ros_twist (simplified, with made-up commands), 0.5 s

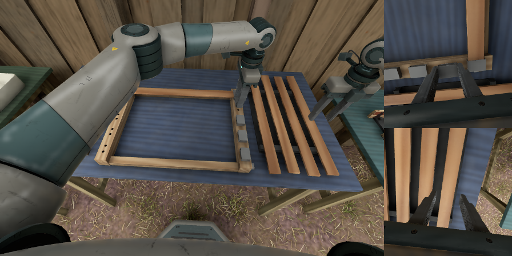R 560 -460 85, 1 0 -100, 0 -100 0, 55. L 637 -164 82, 0 0 -100, 100 3 0, 44. Base. Head 3 54. Camera 129 0 577, 59 3 -81, 5 -100 0

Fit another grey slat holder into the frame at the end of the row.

right_twist: {linear: {x: 0.000, y: 0.000, z: 0.000}, angular: {x: 0.00, y: 0.00, z: 0.00}}
right_gripper: {position: 0.055}
left_twist: {linear: {x: 0.000, y: -0.001, z: -0.009}, angular: {x: 0.00, y: 0.00, z: -0.01}}
left_gripper: {position: 0.034}
cmd_vel: {linear: {x: 0.000, y: 0.000}, angular: {z: 0.000}}
head: {pan: 0.00, tilt: 0.00}
